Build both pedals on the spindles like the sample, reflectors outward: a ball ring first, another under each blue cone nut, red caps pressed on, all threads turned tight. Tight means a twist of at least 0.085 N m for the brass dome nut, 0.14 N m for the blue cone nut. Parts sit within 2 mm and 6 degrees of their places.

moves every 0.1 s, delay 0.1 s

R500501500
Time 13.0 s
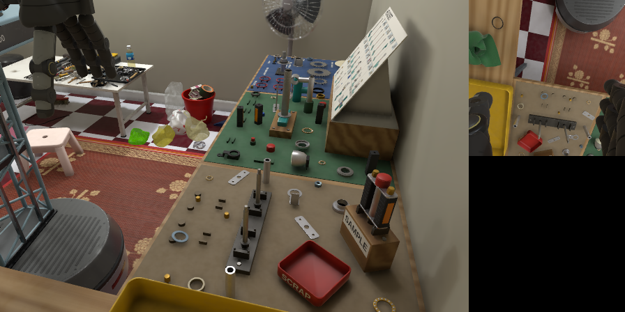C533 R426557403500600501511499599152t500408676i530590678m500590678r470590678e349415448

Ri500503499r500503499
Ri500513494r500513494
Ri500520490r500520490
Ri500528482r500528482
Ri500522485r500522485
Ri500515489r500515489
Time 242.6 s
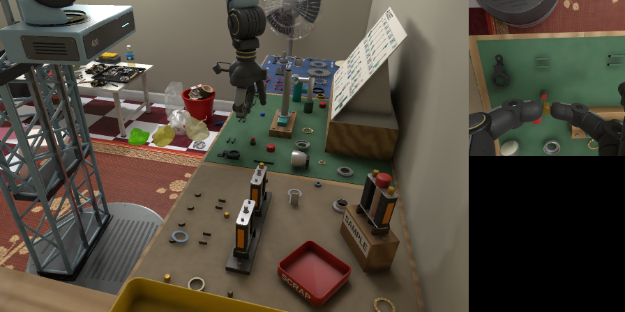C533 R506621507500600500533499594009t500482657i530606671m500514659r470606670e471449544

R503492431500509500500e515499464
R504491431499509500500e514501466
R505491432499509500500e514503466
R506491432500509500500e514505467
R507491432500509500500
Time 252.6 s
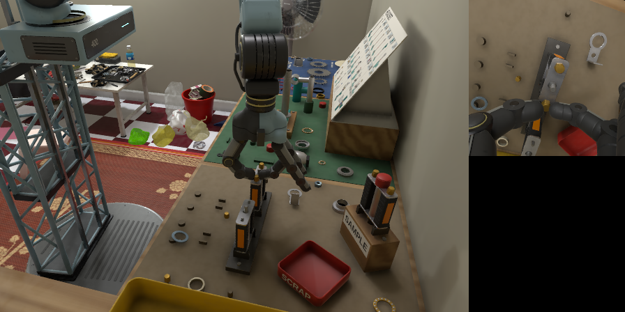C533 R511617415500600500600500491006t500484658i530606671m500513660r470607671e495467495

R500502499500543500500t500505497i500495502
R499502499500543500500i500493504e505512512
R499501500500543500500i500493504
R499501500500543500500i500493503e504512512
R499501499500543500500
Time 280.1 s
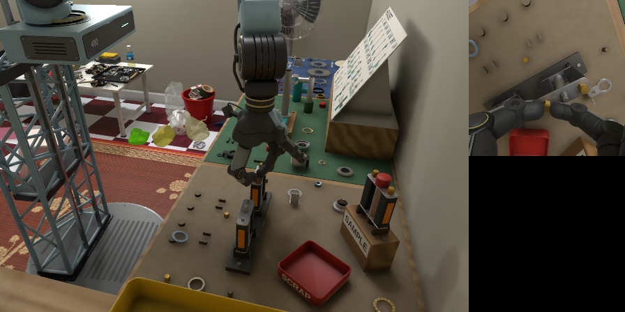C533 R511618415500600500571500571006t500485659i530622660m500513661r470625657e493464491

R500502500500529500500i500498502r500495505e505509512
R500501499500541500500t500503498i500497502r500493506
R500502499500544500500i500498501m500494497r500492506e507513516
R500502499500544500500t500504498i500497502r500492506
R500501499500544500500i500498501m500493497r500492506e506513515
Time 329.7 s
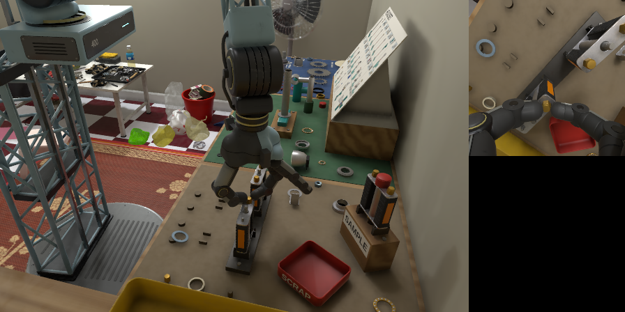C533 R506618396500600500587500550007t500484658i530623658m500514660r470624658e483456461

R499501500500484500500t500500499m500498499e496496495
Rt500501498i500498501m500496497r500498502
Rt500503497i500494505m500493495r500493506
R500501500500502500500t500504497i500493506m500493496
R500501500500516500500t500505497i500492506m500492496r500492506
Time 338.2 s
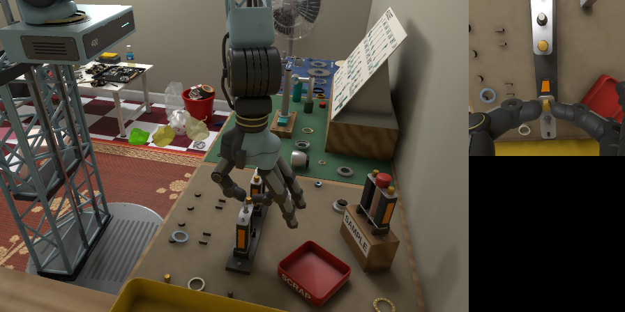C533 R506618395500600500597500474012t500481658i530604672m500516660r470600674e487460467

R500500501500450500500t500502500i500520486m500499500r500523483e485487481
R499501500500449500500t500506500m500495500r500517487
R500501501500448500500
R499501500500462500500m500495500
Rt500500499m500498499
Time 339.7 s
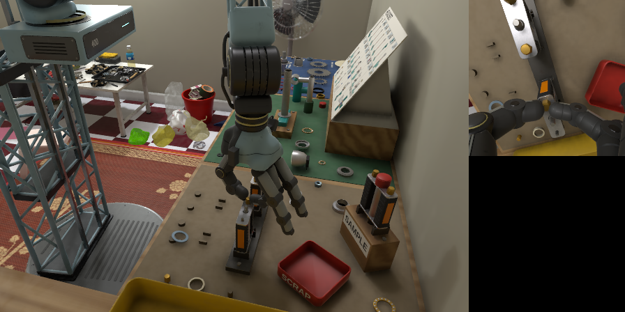C533 R506618396500600500582500443005t500484658i530607670m500513660r470608670e489462470

R499502499500546500500r500492504
R499502500500545500500i500494503r500495502e510514516
R499502500500534500500t500503498i500498501m500495497r500499500
R500502500500501500500t500501500i500502499m500499500r500503499
R499502499500470500500t500499500m500501500r500504498e493490491
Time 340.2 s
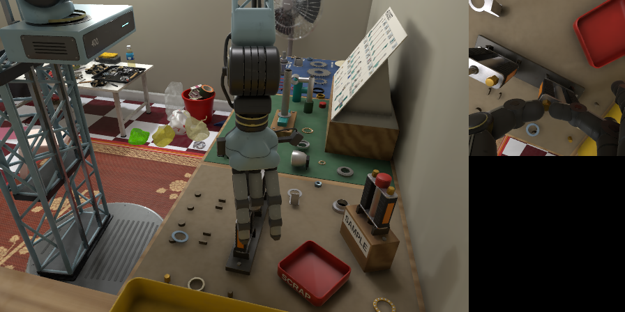C533 R506618395500600500517500401005t500484658i530599675m500513660r470599674e495469478

R499501499500456500500
R500502500500453500500t500498500i500502499m500502500
R501501501500453500500e489485484
R500501500500452500500t500497500m500503500
R500500501500452500500t500498500
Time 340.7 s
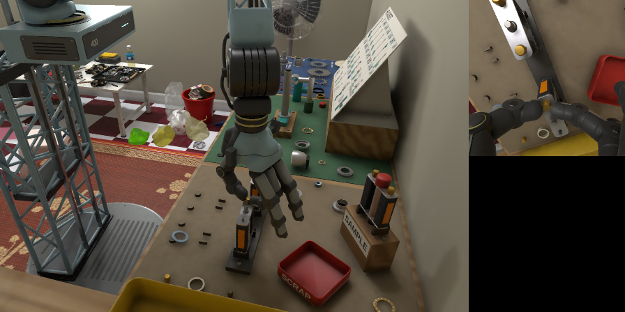C533 R506618395500600500583500443009t500482658i530602673m500515660r470602673e490463471

R500500500500451500500i500502499r500502500e487486483
R499501500500451500500i500512493r500511493
R500501501500450500500t500503500i500522484m500498500r500522484
R500501500500449500500t500506500m500495500e484487480
R500500500500449500500i500512490m500495500
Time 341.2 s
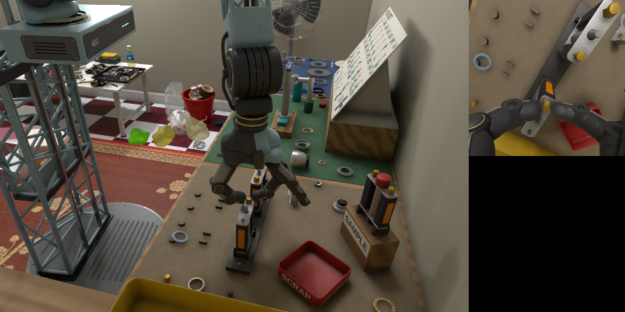C533 R506618396500600500595500531011t500482658i530617664m500516660r470617663e483456460

R500501501500463500500t500505500m500495500
R500501500500483500500t500500499m500498499r500501499
Rt500502497i500497503m500495496r500497503
Ri500494505m500493496r500493506
Rt500505497i500493506m500492496r500493506
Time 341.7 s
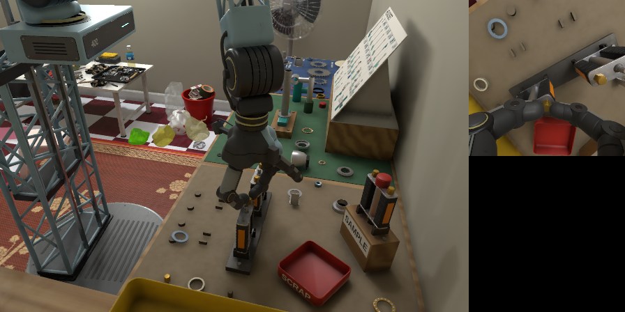C533 R506618396500600500573500569006t500484658i530623658m500513660r470624658e478453454

Ri500492506r500492506
R500501500500503500500i500492506m500492496r500492506
R500501500500520500500i500492506r500492506
R500502500500540500500i500492505r500492505e514508520
R500502500500550500500i500492505r500492505
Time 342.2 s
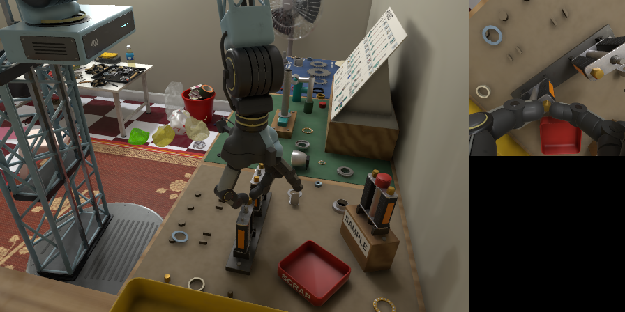C533 R506618396500600500585500553006t500484658i530611667m500513660r470611668e479454455

R501502500500551500500i500492505r500492505
R500501499500551500500i500492505r500492505e515513523
R500501499500550500500i500492504
R500502499500549500500
R499501499500548500500i500496502e513513520
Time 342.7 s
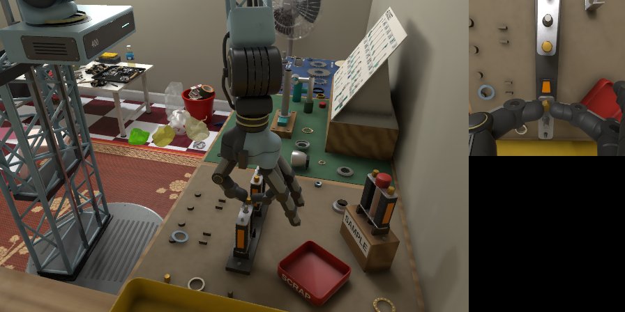C533 R506618396500600500593500463006t500484658i530599674m500513660r470600674e487460467

R499501499500547500500i500496502
R499502500500546500500
R499502499500545500500e510514517
R499501499500545500500
R500502500500528500500t500503498m500495498
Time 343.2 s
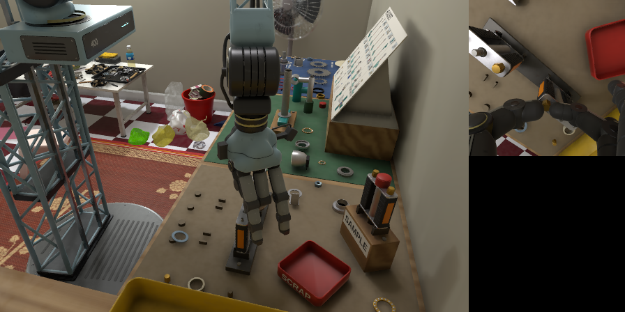C533 R506618395500600501541500409006t500484658i530595676m500513660r470600675e493468476

R499502500500494500500t500501500i500501500m500499500e492487488
R499502500500466500500t500499500m500501500
R500501499500455500500
R501501501500453500500t500498500m500502500
R501501501500452500500t500498500m500502500
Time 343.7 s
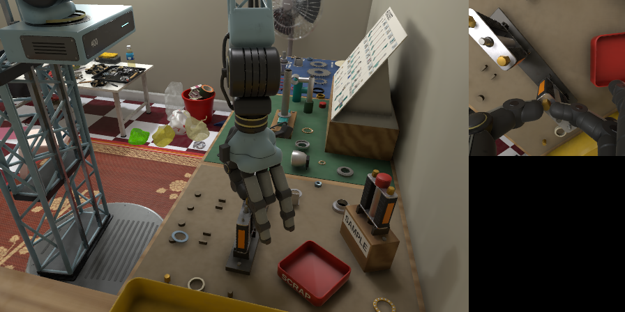C533 R506618395500600500561500421007t500483658i530596676m500514660r470600675e490464471

R500501500500452500500t500497500m500503500e487486482
R500501500500452500500t500498500i500509495m500502500r500508495
R500500501500452500500t500499500i500519489r500514491
R499500500500451500500i500521487r500519487e485488481
R500501500500450500500t500504500i500521485m500497500r500519486
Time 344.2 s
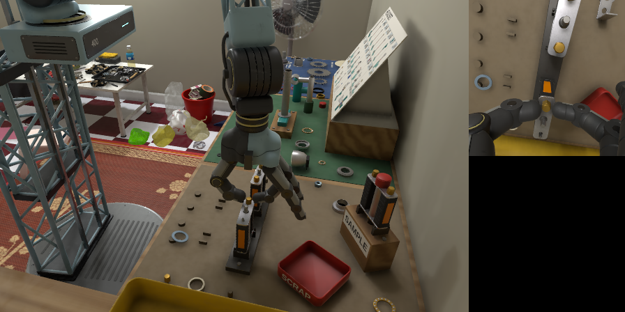C533 R506618396500600500600500498013t500481658i530608670m500517660r470609669e483457460

R500502501500448500500t500506500m500495500
R500501500500450500500m500495500e484490480
R499500500500468500500t500499500m500495500
R500501501500491500500t500500499m500497498
R500502500500520500500t500502498i500497502m500495496r500497502
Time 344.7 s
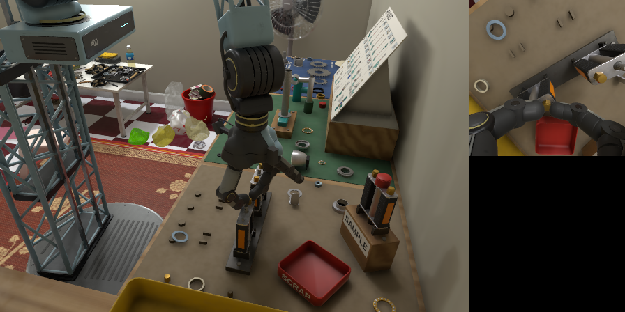C533 R506618396500600500574500567006t500484659i530624658m500513661r470624657e476452451

R500502499500542500500i500495504r500495505
R500501500500551500500t500504498i500493506m500495497r500494505e517509524
R500501500500551500500i500492506m500494497r500492506
R500501500500550500500t500505498i500492506m500493497r500492506
R499501499500549500500t500505497i500492506m500492496r500492506e515512522
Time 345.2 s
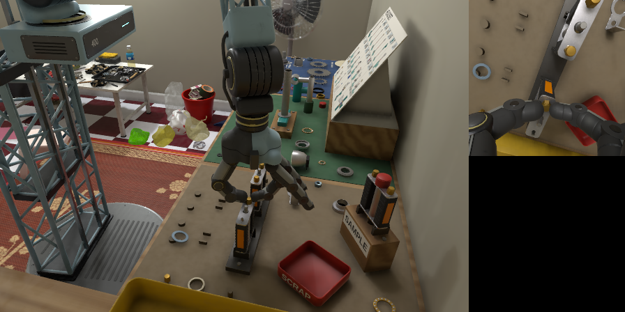C533 R506618396500600500600500497006t500484658i530616664m500513660r470616664e482456459

R499502499500549500500i500492505r500492505
R500502500500549500500i500492505r500492505
R500501500500548500500i500492505r500492505e513513521
R500501500500547500500i500492505r500492505
R499502500500546500500i500493504r500492504
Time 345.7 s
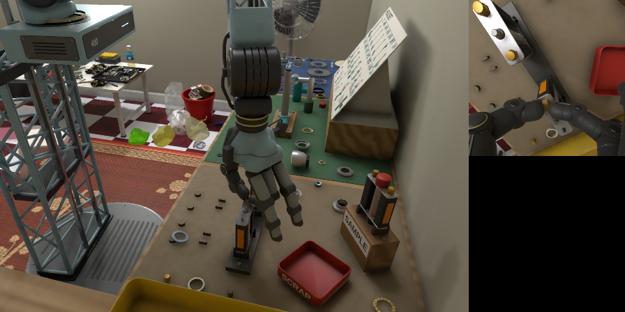C533 R506618395500600500560500420005t500484658i530604672m500513660r470605672e489462470

R499501499500533500500
R499502500500515500500
R500502500i500498501r500496501e502502504
hold
hold
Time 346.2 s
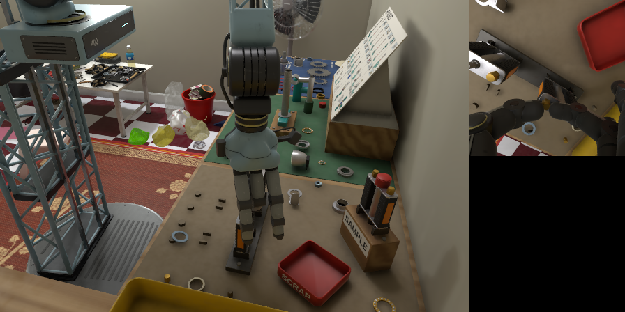C533 R506618395500600500524500403006t500484658i530599675m500513660r470597675e492466474

R500502500500497500500m500493497
R500502500500495500500t500502499m500497499
R500502500500495500500t500499500i500501500m500500501r500501500
R500502500500492500500m500501500
R500502500500478500500
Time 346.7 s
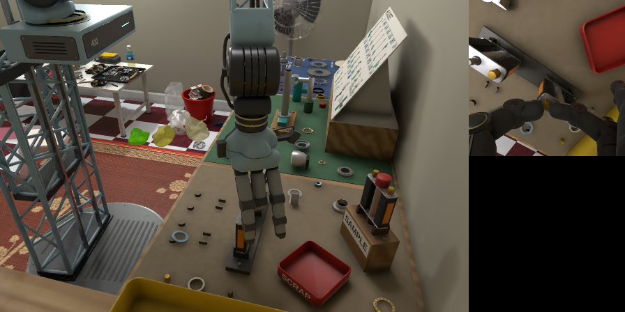C533 R506618395500600500530500405006t500484658i530599675m500513660r470595676e492466474

R500502500500463500500t500498500i500499500m500502500
R500501500500454500500t500497500m500503500e489487485
R501501501500452500500t500497500m500503500
R501502501500452500500
R500502500500452500500t500499500i500513492r500514492e487487481
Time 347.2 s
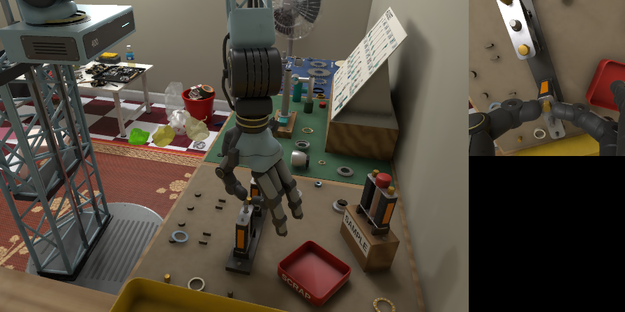C533 R506618396500600500586500449013t500481658i530598675m500516660r470595676e488461467

R500501500500452500500i500517490r500520489
R500502501500452500500t500503500i500525483m500498500r500527482
R500502501500452500500t500506500m500495500e485489481
R500501501500454500500m500495500
R500501501500470500500t500499500m500495500
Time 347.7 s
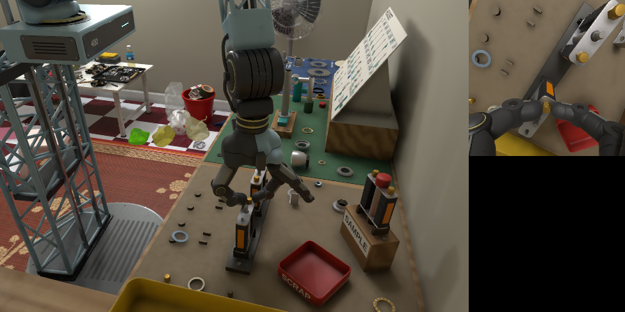C533 R506619396500600500594500534009t500483658i530622659m500515661r470622659e480455456

Rt500504497i500501499m500491495r500499501
Rt500511493i500497503m500482488r500494505
R500502500500504500500t500517489i500493506m500475481r500493506
R500501499500518500500i500491507m500476483r500492506
R500501499500534500500t500517490i500491507m500474483r500492506e511506517
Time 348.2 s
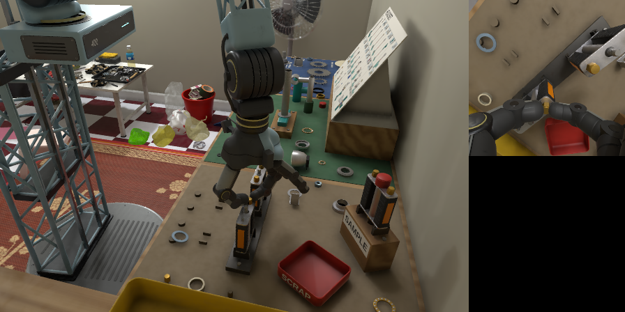C533 R506619396500600500588500547005t500484657i530619662m500512660r470619662e478454453

R501502500500542500500i500492506r500492506
R500502500500543500500i500493505r500492505
R499502499500543500500i500496503m500474482r500492505e514510520
R499502499500543500500t500517489r500492505
R500502499500543500500r500492505
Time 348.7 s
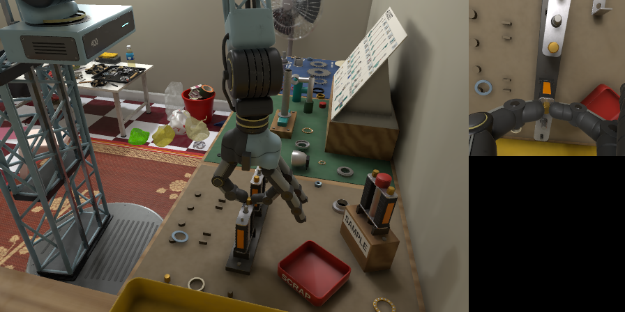C533 R507619396500600500596500473005t500484658i530609670m500513660r470607670e484458462

R499502499500543500500r500492504e512512519
R499502499500543500500r500493503
R499502500500542500500
R499502500500528500500r500496502
hold
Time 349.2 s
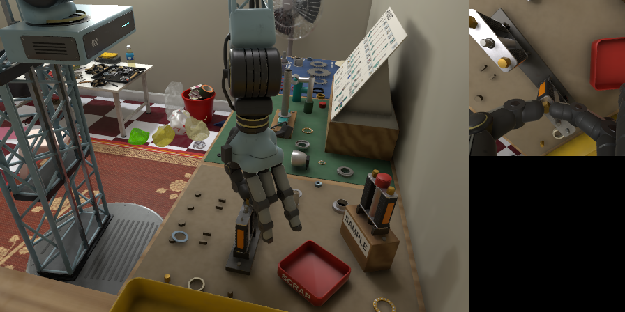C533 R507618396500600500551500414006t500484658i530608670m500513660r470597675e490464471

R499503500
hold
Rt500514491m500478486
R499503500500498501500t500506497m500491495
R499503500500496500500t500499500m500499500
R499503500500495500500m500501500
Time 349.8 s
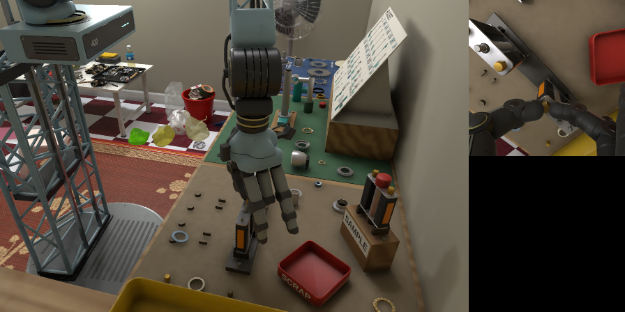C533 R507618395500600500549500413006t500484658i530608670m500513660r470594677e491465472

R499503500501493500500t500499500e500500499
R499503500501479500500t500499500m500502500
R500503501500463500500t500497500m500503500
R499501500500453500500t500495500m500504500
R500501501500451500500e487487483
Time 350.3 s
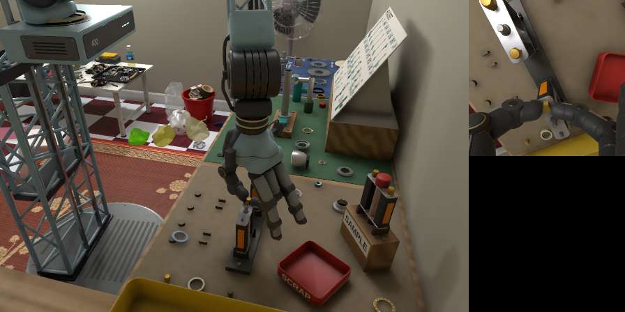C533 R506619396500600500579500439011t500481658i530608670m500516660r470594677e489462468

R500501501500450500500t500498500i500502499r500504498
R500501501500450500500t500501500i500508494m500501500r500516491
R500500500500450500500t500506500i500516487m500496500r500530480
R500500500500449500500t500506500m500495500e485489481
R500501501500460500500t500505500m500495500r500516488
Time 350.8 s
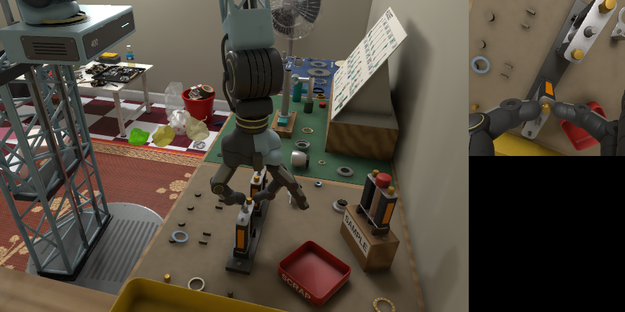C533 R506619396500600500596500526012t500481658i530616665m500517660r470615665e481456457

R500501501500481500500t500501500m500494500
Rt500505497i500503497m500490495r500499501
R500502500500502500500t500511492i500499501m500481487r500495505
R500502500500512500500t500516489i500495504m500475481r500493506
R500502500500528500500i500493506r500492506
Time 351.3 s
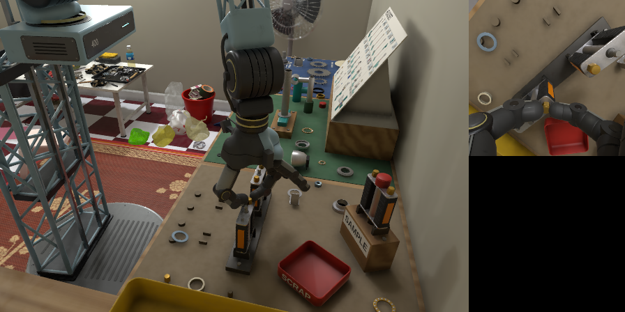C533 R506619396500600500587500549006t500483658i530619662m500513660r470622659e478454454

R500501500500539500500t500517489i500492506m500474482r500492506
R500501499500543500500i500493505r500492506e514509520
R500502499500544500500i500495503r500492505
R499502499500543500500r500492505
R499502499500543500500i500501499r500492505e513511519
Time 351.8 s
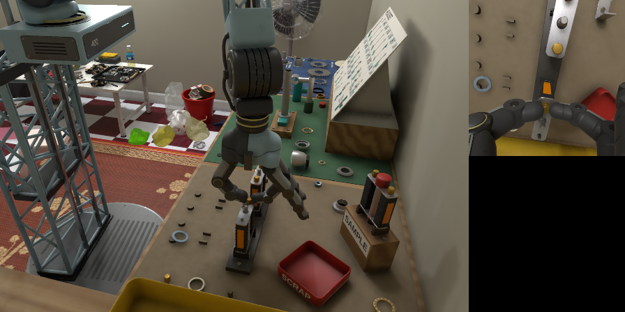C533 R507618396500600500598500479006t500484658i530606672m500513660r470609669e484458462

R499503499500543500500r500492505
R499503500500543500500r500492505
R498503499500544500500e511513517
R498503499500534500500
R499503500500517501500
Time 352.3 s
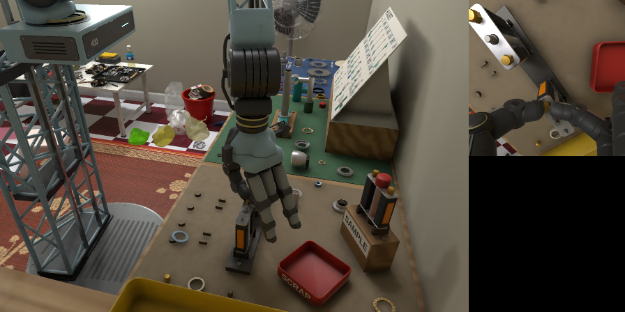C533 R507618395500600500555500417006t500484658i530603673m500513660r470599675e490464471

hold
hold
hold
R499503500500498500500t500509495i500503499m500485492
R499503500500496500500t500499500i500501500m500499500
R499503500500495500500m500501500
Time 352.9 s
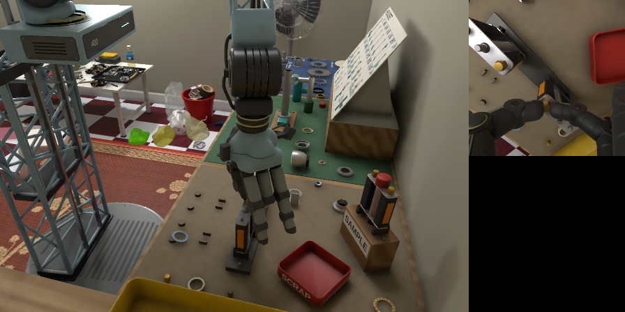C533 R506618395500600500549500413006t500484658i530603673m500513660r470598676e491465473

R499503500500492500500t500499500
R499503501501478500500t500499500m500502500
R500503501501462500500t500498500i500502499m500502500r500502499e491490486
R500502500500453500500t500496500i500504498m500504500r500503498
R500501501500451500500t500496500
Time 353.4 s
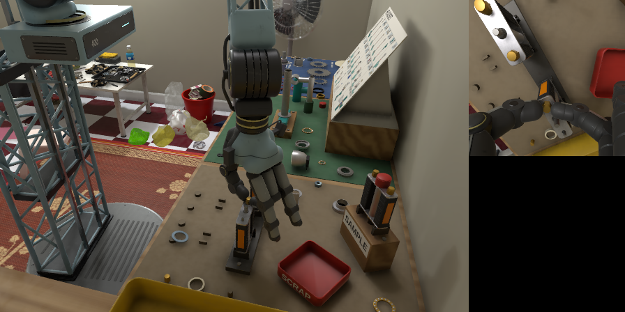C533 R506619396500600501575500433010t500483658i530602674m500515660r470598675e489463469

R500500500500451500500m500502500r500502499e486486480
R500500500500450500500t500501500i500512492m500499500r500517489
R500501501500449500500t500506500i500521484m500495500r500524483e485488480
R500501501500449500500m500495500
R500501500500462500500t500505500m500495500
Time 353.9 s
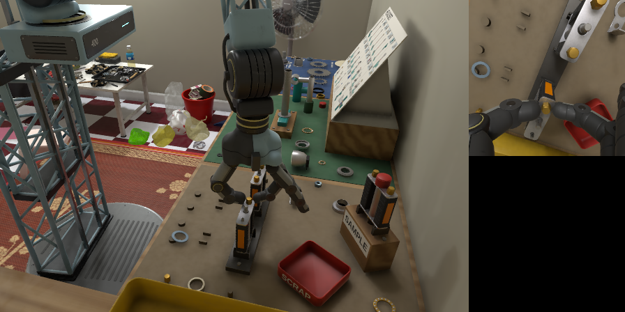C533 R506619396500600500598500519013t500481658i530612667m500517660r470614666e482456458

R500501500500483500500t500499499m500499499
Rt500505496i500499501m500488493r500497502
R500502501500503500500t500512492i500495505m500479486r500493506
R500501500500514500500t500514491i500491508m500477485r500493506
R500501499500529500500t500514491i500491507r500492506e510506514
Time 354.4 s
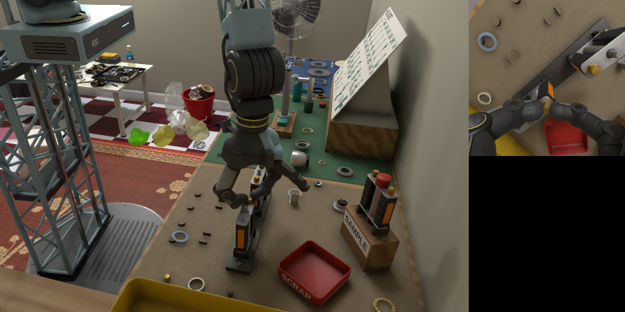C533 R506619396500600500586500551006t500483657i530624658m500513659r470622659e479454454

R501502499500540500500t500516490i500492506m500475484r500492506
R500502499500543500500i500492506r500492506e513509519
R499502499500543500500t500517490i500492505m500475484r500492505
R499502499500543500500i500493505r500492505e513511519
R499503499500544500500m500474483r500493504
